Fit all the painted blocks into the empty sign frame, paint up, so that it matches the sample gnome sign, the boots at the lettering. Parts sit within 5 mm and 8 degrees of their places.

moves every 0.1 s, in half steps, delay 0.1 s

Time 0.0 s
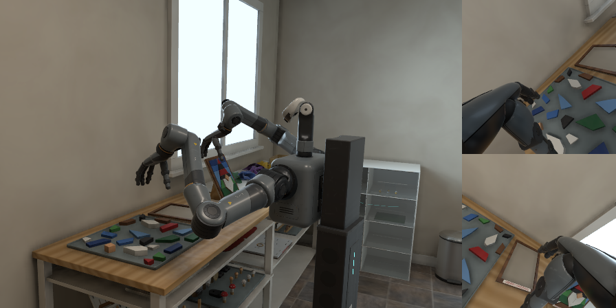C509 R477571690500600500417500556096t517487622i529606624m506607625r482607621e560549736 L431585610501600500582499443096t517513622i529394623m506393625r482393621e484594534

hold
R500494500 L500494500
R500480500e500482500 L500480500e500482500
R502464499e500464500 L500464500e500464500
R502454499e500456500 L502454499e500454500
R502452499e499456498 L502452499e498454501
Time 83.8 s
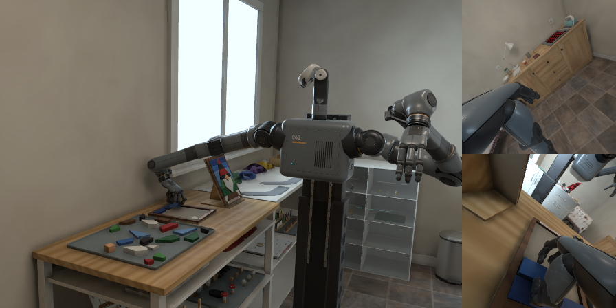C509 R431644740500600500585500448015t517525608i526567609m506545565r487542558e483563721 L622551520500600501547499588096t517513622i529394623m506393625r482393621e692559581

R499508498
R498508501
R497504503
R496500506
R496500506
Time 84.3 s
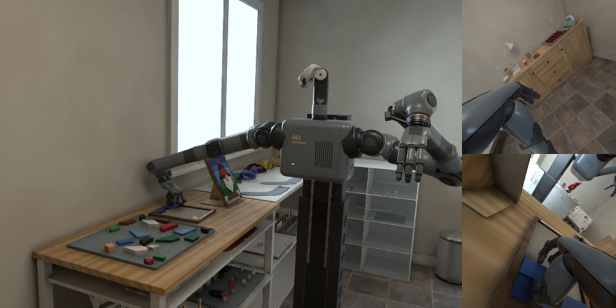C509 R431645741500600499585500448015t517525608i526567609m506545565r487542558e481565716 L622551520500600501547499588096t517513622i529394623m506393625r482393621e692559581

R498500505
hold
hold
hold
Rt500502499
hold
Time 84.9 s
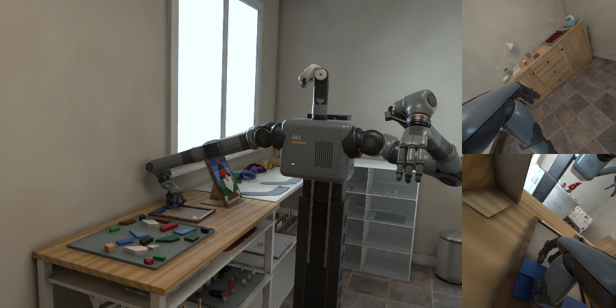C509 R431646741500600500586500448015t517525608i526567609m506545565r487542558e479566713 L622551520500600501547499588096t517513622i529394623m506393625r482393621e692559581

hold
Rt500501499i500498499
Rt501500500i500499500
Rt500499500i500501500
Rt500498500i500502500
Rt500498500
Rm500500502r500500501
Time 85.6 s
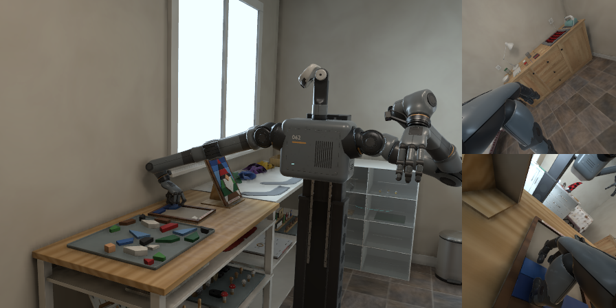C509 R431645741500600500585500448017t517523607i526569609m506545565r487542558e479566713 L622551520500600501547499588096t517513622i529394623m506393625r482393621e692559581

Rm500499505r500499505
Rm500500506
Rm500500506r500499505
Rm500500505r500499504
Rr500499504
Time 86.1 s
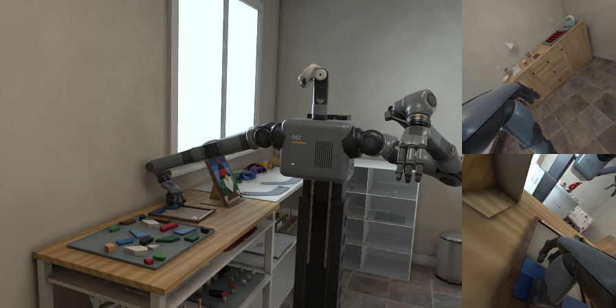C509 R431645741500600500585500448017t517523607i526569609m506544572r487541564e479566713 L622551520500600501547499588096t517513622i529394623m506393625r482393621e692559581

R498494501500500500500t500498500i500502500m500500502e503496507
R498484501m500500501e513486532
R500476494500506500500m500500501e520474550
R499474481500520500500e520470550
R491476467500538500500e518472540
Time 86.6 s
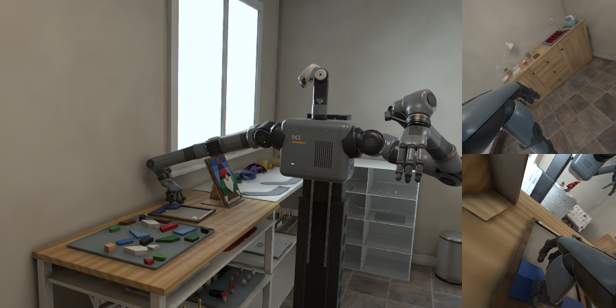C509 R430641740500600500582501443020t517521607i526571609m506544575r487540567e483561721 L622551520500600501547499588096t517513622i529394623m506393625r482393621e692559581

R484484450499556498500
R476490439497568499500
R466490432498572501500
R456490427498574501500
R448492424498572501500e511482517
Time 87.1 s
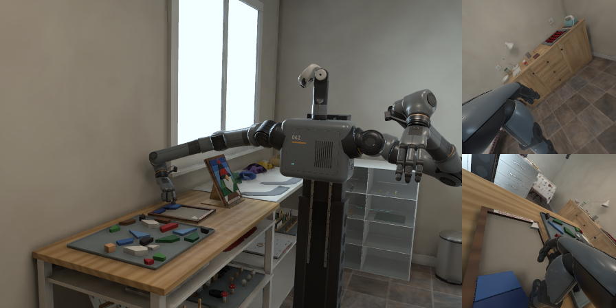C509 R422637723501600501534501406020t517521607i526571609m506544575r487540567e488556730 L622551520500600501547499588096t517513622i529394623m506393625r482393621e692559581

R440494421498568501500e506490509
R431494418499564503500
R421492415499560503500
R416492415499556503500
R415494416499552503500e469496461
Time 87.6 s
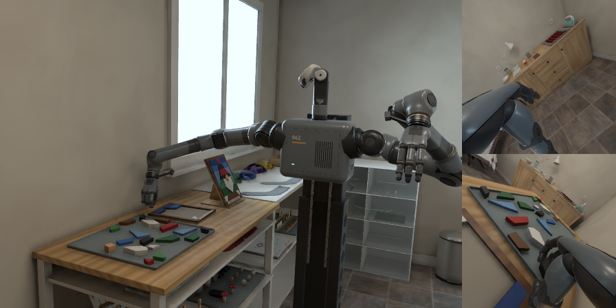C509 R403636701501600500476501403020t517521607i526571609m506544575r487540567e486555727 L622551520500600501547499588096t517513622i529394623m506393625r482393621e692559581

R414492414499550503500
R417488410501550502500
R425484405501550504500
R434480399501550504500
R448476396500550504500
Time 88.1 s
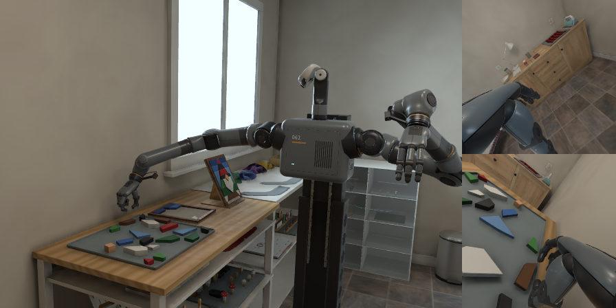C509 R382633676502600500435501424020t517521607i526571609m506544575r487540567e476553714 L622551520500600501547499588096t517513622i529394623m506393625r482393621e692559581

R460472393500550504500
R471470391501546504500
R483466388501544504500
R495464386500544504500
R505464384499546503500
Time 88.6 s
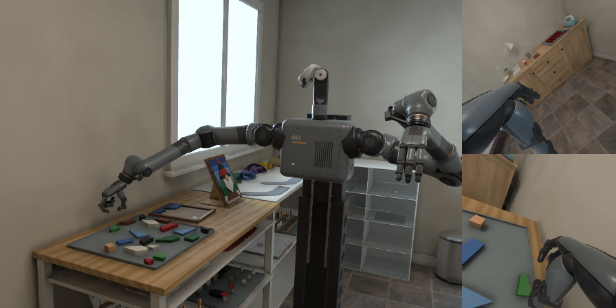C509 R376625646501600500409501459020t517521607i526571609m506544575r487540567e471550703 L622551520500600501547499588096t517513622i529394623m506393625r482393621e692559581

R517466387499550503500
R527476396501556502500
R538492412501564502500
R545506428501572502500
R549520450501574502500e502536428
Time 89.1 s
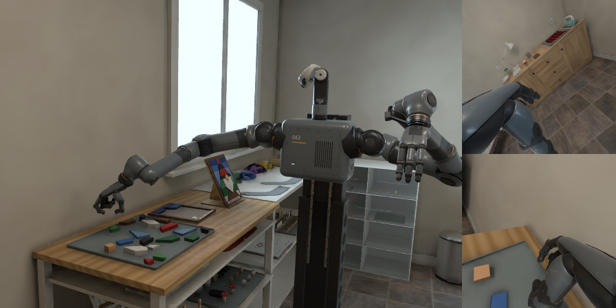C509 R384620621500600500400500508020t517521607i526571609m506544575r487540567e469558690 L622551520500600501547499588096t517513622i529394623m506393625r482393621e692559581

R553532470500574500500
R556542489500574500500
R555550502500570500500
R550550512502564499500e513528458
R545548515502558499500e511518463
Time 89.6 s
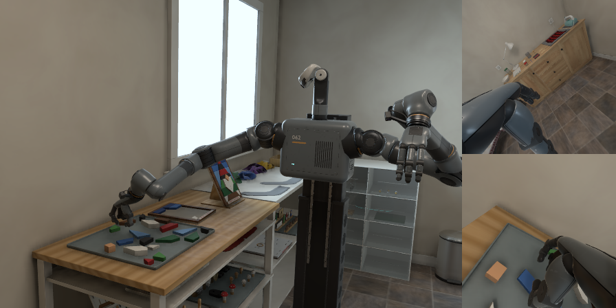C509 R399632616499600500432500573020t517521607i526571609m506544575r487540567e471570671 L622551520500600501547499588096t517513622i529394623m506393625r482393621e692559581

R536542516501546497500e513520473
R526534511499532498500
R514524507499518498500
R506514504
R503506501500502500500
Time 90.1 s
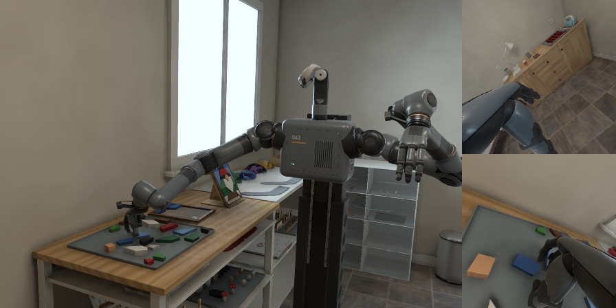C509 R405640619500600500453500589020t517521607i526571609m506544575r487540567e474574666 L622551520500600501547499588096t517513622i529394623m506393625r482393621e692559581

hold
hold
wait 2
R494504502502500499500
R488508507
R478514511500498500500
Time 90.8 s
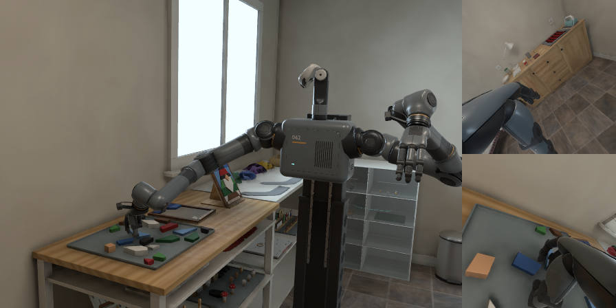C509 R405640619500600500454500589020t517521607i526571609m506544575r487540567e474574665 L622551520500600501547499588096t517513622i529394623m506393625r482393621e692559581

R473522513
R478528509500498500500
R485528506
R494520502
R498512501
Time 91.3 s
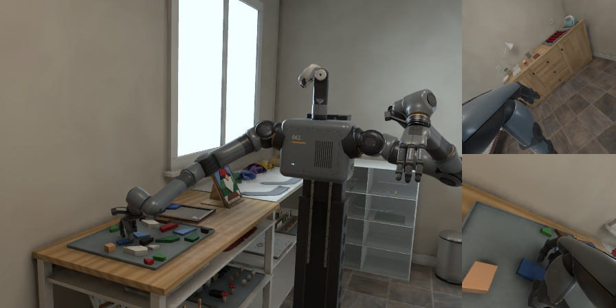C509 R399647622501600501453500588020t517521607i526571609m506544575r487540567e476575660 L622551520500600501547499588096t517513622i529394623m506393625r482393621e692559581

hold
hold
hold
Rt500503500i500497500
Rt500505500i499495500
hold
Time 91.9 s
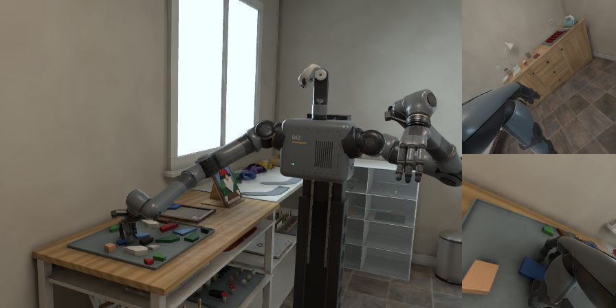C509 R399648622500600500453500588018t517522608i526570609m506544575r487540567e476575659 L622551520500600501547499588096t517513622i529394623m506393625r482393621e692559581

Ri499495500
Rt501500499i500499499
Rt501502499i500497498m500500497r500500497
hold
Rt500504499i500496499m500500497r500500497
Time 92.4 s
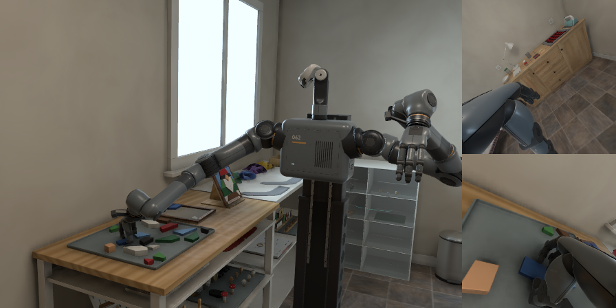C509 R399648622500600500453500588015t517524607i526567608m506544573r487540565e476575659 L622551520500600501547499588096t517513622i529394623m506393625r482393621e692559581

Rm500500497r500500497
Rm500500497r500500497
Rm500500497r500500497
R500500500m500500497r500500497
R500492500
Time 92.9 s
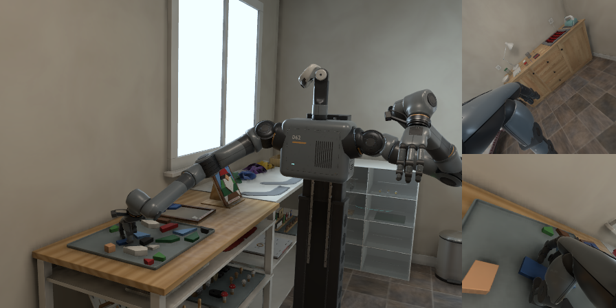C509 R399648622500600500453500588014t517525607i526567609m506544568r487540560e476575659 L622551520500600501547499588096t517513622i529394623m506393625r482393621e692559581

R501478502m500500497r500501498
R503460507
R509448518498498501500
R528460549500494500500e481482602
R545474581499490498500e484474633
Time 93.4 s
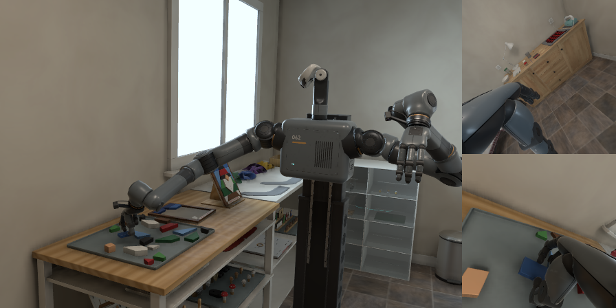C509 R402638627499600500451500587014t517525607i526567609m506544565r487541558e472572674 L622551519500600501547499588096t517513622i529394623m506393625r482393621e692560581

R556482596499484498500
R559482599501480497500
R559484599501478497500
R556486592501478497500
R544492573501480497500e516396571
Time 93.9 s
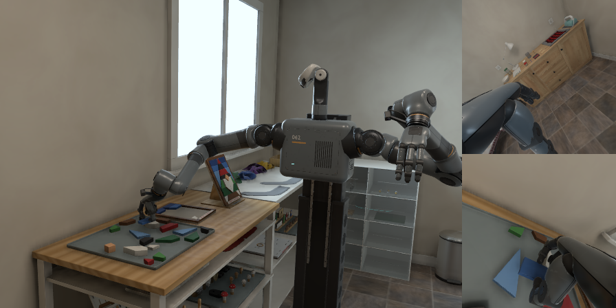C509 R417633653499600500436499577014t517525607i526567609m506544565r487541558e475556710 L622551520500600501547499588096t517513622i529394623m506393625r482393621e692559581

R530496555501484497500
R525500546501486497500
R523502542499486498500
R524502544499486498500e518448523
R525502546501484497500e532496554
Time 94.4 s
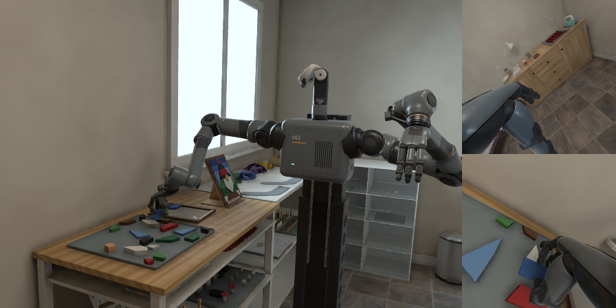C509 R425633666500600500425500566014t517525607i526567609m506544565r487541558e478535717 L622551519500600501547499588096t517513622i529394623m506393625r482393621e692559581

R523502553501482497500e550534577
R521502558500482500500e562548585
R516500571500482500500e578552587 L498498501
R513500592500482500500e603556590
R503506609500486500500e619572582
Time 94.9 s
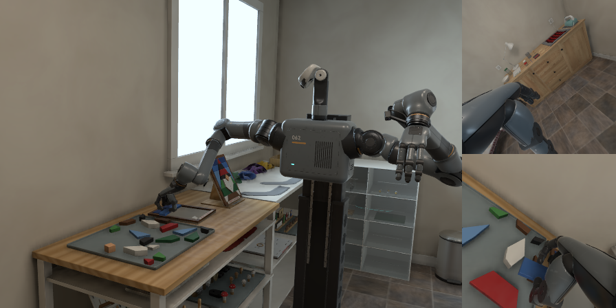C509 R429632685501600500415500552014t517525607i526567609m506544565r487541558e498547740 L622551519500600501547499588096t517513622i529394623m506393625r482393621e692559581

R490514610e610580553
R479524603501498502500e590582526 L501500502
R470524592e572578508
R472524576e551566497 L499502498
R479526556e530552490
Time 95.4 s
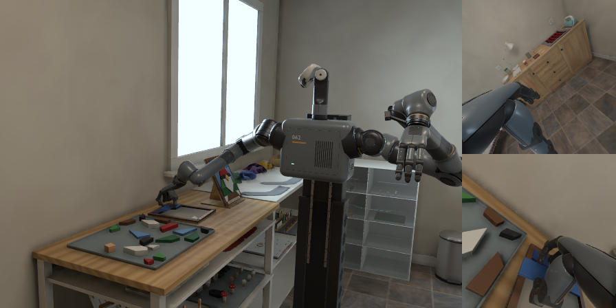C509 R424637712500600500413500550014t517525607i526567609m506544565r487541558e520567747 L622551520500600501547499588096t517513622i529394623m506393625r482393621e692560581

R486526536e519542488
R493520514e513532488
R499514503500500500500e507522491
hold
hold
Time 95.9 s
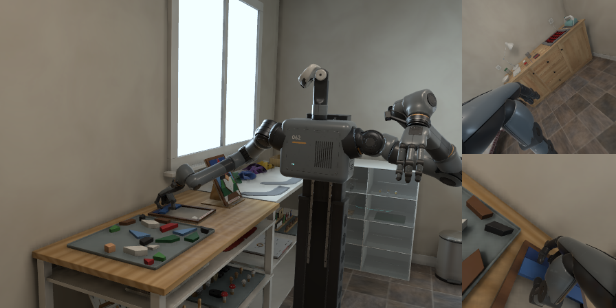C509 R422642717501600500413500550014t517525607i526567609m506544565r487541558e523574744 L622551520500600501547499588096t517513622i529394623m506393625r482393621e692560581

hold
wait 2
R498498501
R496494501
R497492503498500501500
R498492505
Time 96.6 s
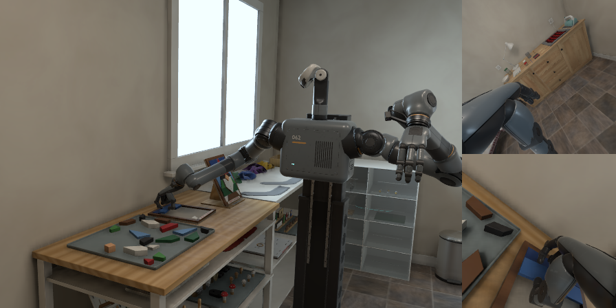C509 R422641717500600500413500550014t517525607i526567609m506544565r487541558e523574745 L622551520500600501547499588096t517513622i529394623m506393625r482393621e692560581

R498496505
R499502503
R500506500
R500508500
R500508500
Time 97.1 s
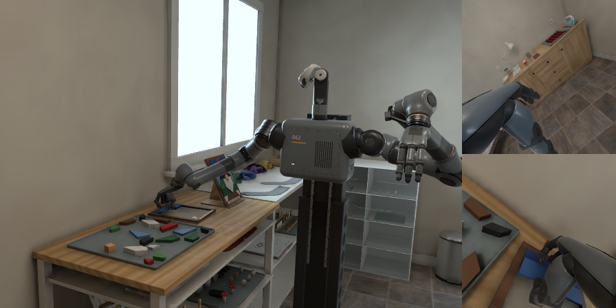C509 R422642718500600500413500550014t517525607i526567609m506544565r487541558e523574745 L622551520500600501547499588096t517513622i529394623m506393625r482393621e692560581

R500506500
R500506500
R500506500
R500506500
R501506502
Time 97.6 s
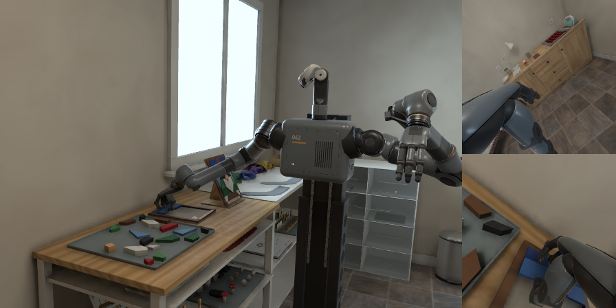C509 R422644718500600499413500550014t517525607i526567609m506544565r487541558e523575744 L622551520500600501547499588096t517513622i529394623m506393625r482393621e692560581

R499506503
R496504500
R495502498
R495500498
R495500498
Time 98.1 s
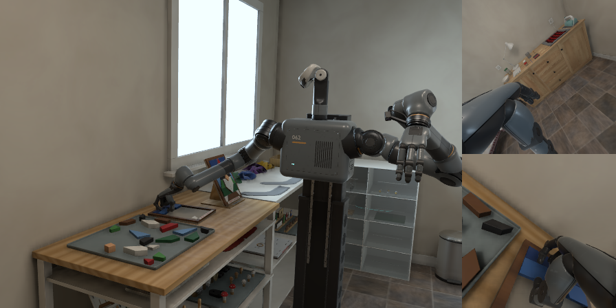C509 R421645718500600499413500550014t517525607i526567609m506544565r487541558e522576744 L622551520500600501547499588096t517513622i529394623m506393625r482393621e692560581

hold
hold
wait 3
Rt501501500i500498499r500501500
Rt500501500i500499500r500501500
Rt500499500i500501500r500499500
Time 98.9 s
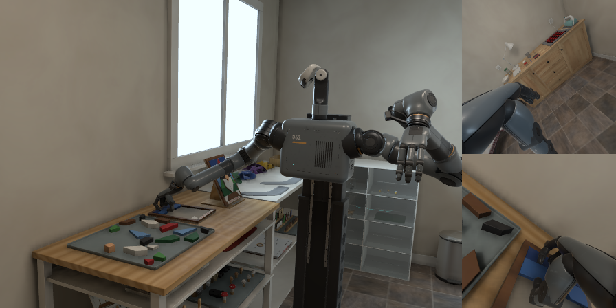C509 R421645718500600499413500550014t517525608i526567609m506544565r487542558e522576743 L622551520500600501547499588096t517513622i529394623m506393625r482393621e692560581

Rt500498500i500502500r500499500
Rt500498500i500503500
Rm500500501r500500501
Rm500500505r500500504
Rt501500500m500500506r500499506
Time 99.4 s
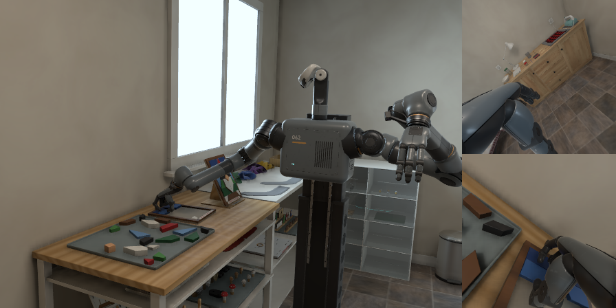C509 R420645718500600499413500550018t516522608i526570609m506544567r487541560e522576743 L622551520500600501547499588096t517513622i529394623m506393625r482393621e692560581

Rm500500506r500499506
Rm500500505r500500504
hold
R500494500t500499500i500502500m500500502r500500501
R499484498r500500501
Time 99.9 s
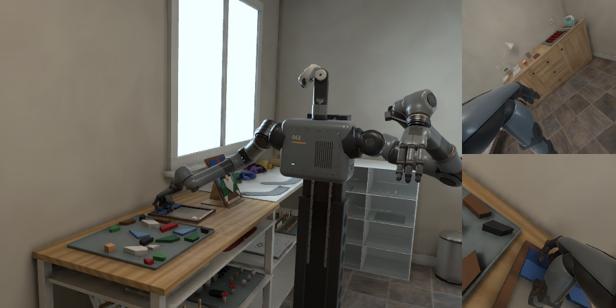C509 R420644718500600499413500550018t517522608i526570609m506544574r487540566e522576743 L622551520500600501547499588096t517513622i529394623m506393625r482393621e692560581

R501476487503500501500
R506474465
R508474439e483500494
R509478410e471506486
R513482393e462516476
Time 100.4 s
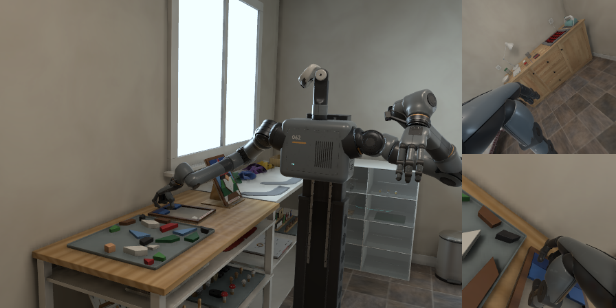C509 R422638705499600500413499550019t517522608i526572609m506544574r487540566e519576742 L622551520500600501547499588096t517513622i529394623m506393625r482393621e692559581

R514480384e457522468
R514482384e452524461
R514484385e447524454
R516488384e446526446
R515494382e446528435
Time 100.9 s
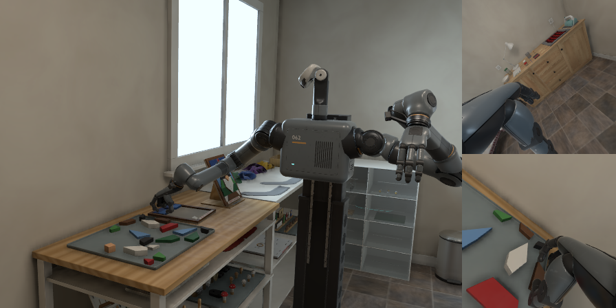C509 R426633673499600500413499550019t517522608i526572609m506544574r487540566e505582731 L622551520500600501547499588096t517513622i529394623m506393625r482393621e692560581

R511496382500502500500e446530425
R511496382500504500500e448530418
R512496383499504498500e454528411
R509496382499506498500e459526402
R511498382500506500500e465522396
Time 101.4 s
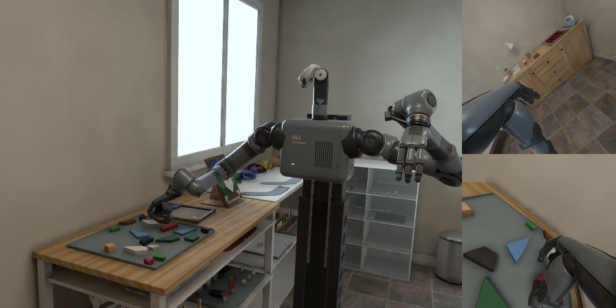C509 R429633640500600501415500553019t517522608i526572609m506544574r487540566e492590707 L622551520500600501547499588096t517513622i529394623m506393625r482393621e692559581

R511498382500504500500e473518395
R512500383498504501500e478514392
R513506383498504501500e487510391
R513510383498504501500e496504387
R516512384498504501500e503498389
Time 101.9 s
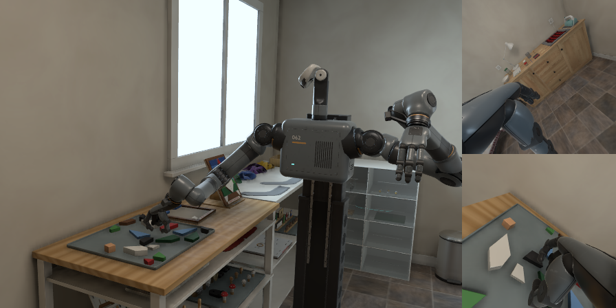C509 R432634607500600501418499557019t517522608i526572609m506544574r487540566e487593676 L622551520500600501547499588096t517513622i529394623m506393625r482393621e692559581

R518512389
R517510398500502500500
R516508412
R514508432498502501500
R511508452
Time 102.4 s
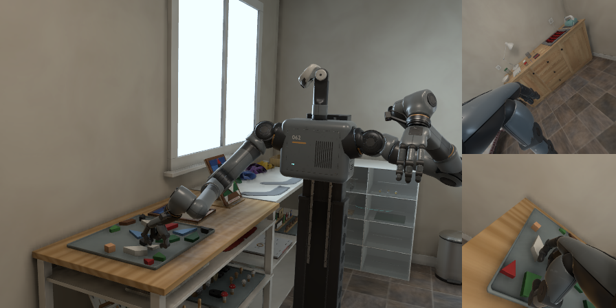C509 R437637581500600501419499559019t517522608i526572609m506544574r487540566e490590650 L622551519500600501547499588096t517513622i529394623m506393625r482393621e692560581

R507510474
R502508488
hold
R500500500
hold
hold
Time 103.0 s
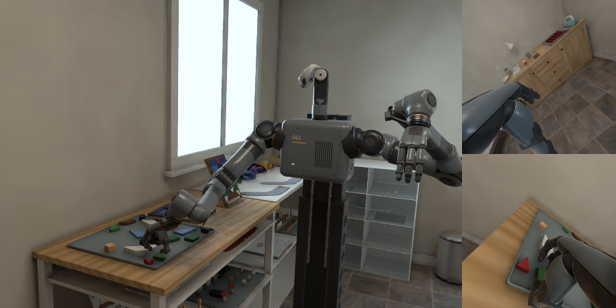C509 R438639577500600500419500559019t517522608i526572609m506544574r487540566e492589646 L622551520500600501547499588096t517513622i529394623m506393625r482393621e692560581

hold
R494502500
R484508498
R474514495
R467518494
R472524494
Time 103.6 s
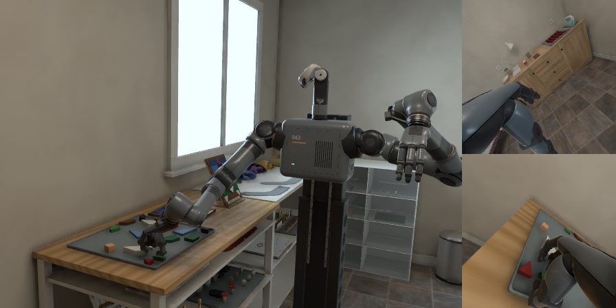C509 R432642576500600501419500559019t517522608i526572609m506544574r487540566e491587643 L622551520500600501547499588096t517513622i529394623m506393625r482393621e692560581

R481528497498500501500
R490522497
R497512499
R500504500
R501502502
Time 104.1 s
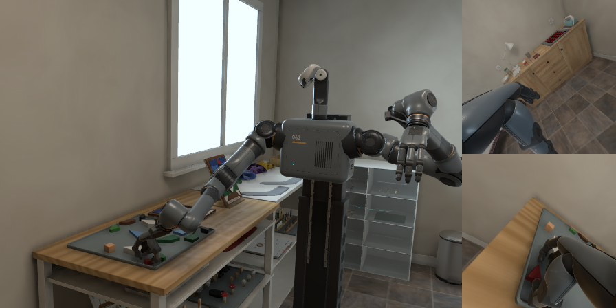C509 R430646576500600500419500559019t517522608i526572609m506544574r487540566e493586640 L622551520500600501547499588096t517513622i529394623m506393625r482393621e692560581

hold
hold
Rt500503500i500497500
Rt500505500i499495500
hold
Ri499495500
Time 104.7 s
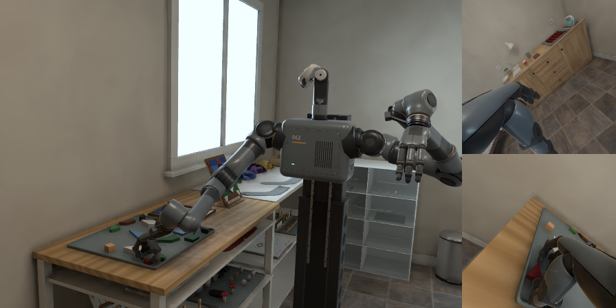C509 R430647576500600500419500559015t517524608i526569609m506544574r487540566e493586641 L622551520500600501547499588096t517513622i529394623m506393625r482393621e692560581

Rt501499499i500498499
Rt501501498i500497498m500500497r500500497
Rt501503498i500497498
Rt500503499m500500497r500500497
Rt499503501i499496501m500500503r500500502
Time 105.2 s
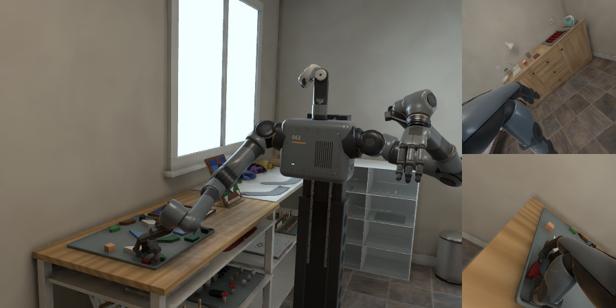C509 R430647576500600500419500559010t518527606i526564608m506544572r487540564e493586641 L622551520500600501547499588096t517513622i529394623m506393625r482393621e692560581

Rt499503501r500500503
Ri500497501
Rt500503500i500496500
Rt500495500i500506500
Rt500490500i501512500
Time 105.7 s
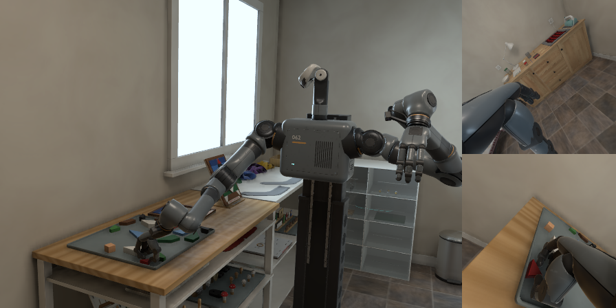C509 R430647576500600500419500559004t517531607i525559609m506544575r487540566e493586641 L622551520500600501547499588096t517513622i529394623m506393625r482393621e692560581

hold
hold
hold
hold
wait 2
R500492500
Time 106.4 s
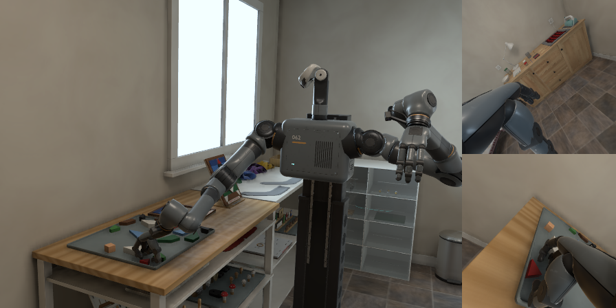C509 R430647576500600500419500559021t517521607i526572609m506544575r487540567e493586641 L622551520500600501547499588096t517513622i529394623m506393625r482393621e692560581

R501482502
R503470503
R510462503
R521468504500502500500
R528482506
